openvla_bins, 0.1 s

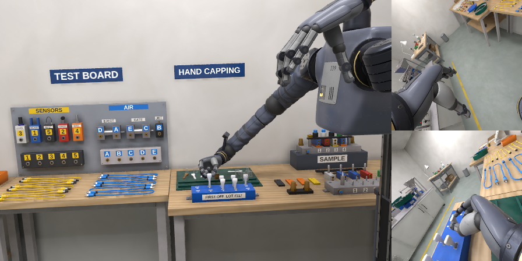R 55 180 1457, 5 50 -87, -100 1 -5, 6, tips 15 32 124, 16 61 126, 7 45 66, -10 41 59, -21 40 53. L 213 -94 628, 4 99 17, 100 -4 2, 96, tips 15 12 123, 21 -106 124, 4 -106 125, -13 -107 122, -28 -104 102. Base. Camera 505, -4 -99 -17

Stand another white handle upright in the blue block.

128 130 128 128 128 128 0 128 128 128 128 128 128 128 128 128 128 128 128 128 128 128 128 128 128 128 128 128 255 128 128 128 128 128 128 128 128 128 128 128 128 128 128 128 128 128 128
